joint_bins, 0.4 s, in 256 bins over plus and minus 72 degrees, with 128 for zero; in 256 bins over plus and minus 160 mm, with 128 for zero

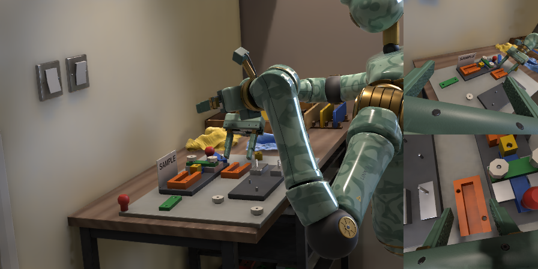R joints 85 42 -71 94 -99 80 -66, 553 -102 911, 1 63 -78, 100 -2 0, 58. L joints 21 53 41 141 -112 89 -22, 423 294 1134, 76 -60 -27, -62 -78 0, 110. Torso joints 230. Base. Camera -116 1630 1394, 40 -89 -22, -92 -40 -7

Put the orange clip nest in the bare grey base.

126 127 127 128 127 126 129 134 128 128 128 128 128 128 128 255 128 128 128 128
